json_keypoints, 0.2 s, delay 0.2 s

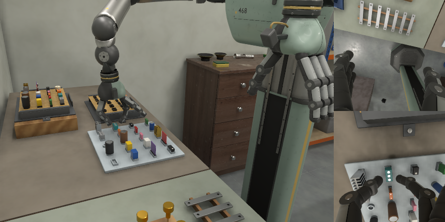R 514 -240 41, -7 1 -100, -99 15 7, 24, tips 0 -22 145, 23 103 129, 0 20 147, -23 103 129. L 399 312 272, 0 1 -100, 0 -100 -1, 126, tips 0 76 145, 23 -74 147, 0 -74 147, -23 -74 147. Base. Camera 860 598 433, -52 -77 -37, -84 55 3
{"right": {"points": [523.1, -241.5, 160.6, 536.2, -243.7, 39.3, 492.8, -237.0, 42.5], "thumb": [0.0, -21.6, 145.1], "index": [23.0, 102.5, 129.2], "middle": [0.0, 20.1, 146.7], "ring": [-23.0, 102.5, 129.2]}, "left": {"points": [399.6, 311.5, 392.4, 399.2, 239.4, 271.8, 399.2, 385.5, 272.9], "thumb": [0.0, 75.7, 144.9], "index": [23.0, -74.1, 146.5], "middle": [0.0, -74.1, 146.5], "ring": [-23.0, -74.1, 146.5]}, "base": [0.0, 0.0, 0.000]}

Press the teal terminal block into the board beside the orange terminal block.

{"right": {"points": [522.8, -243.5, 156.6, 533.5, -245.3, 35.4, 494.7, -239.4, 38.3], "thumb": [0.0, -17.6, 145.1], "index": [23.0, 103.1, 128.6], "middle": [0.0, 16.1, 146.7], "ring": [-23.0, 103.1, 128.6]}, "left": {"points": [399.6, 311.5, 392.3, 399.2, 239.5, 271.7, 399.2, 385.6, 273.0]}, "base": [0.1, -0.1, 0.000]}
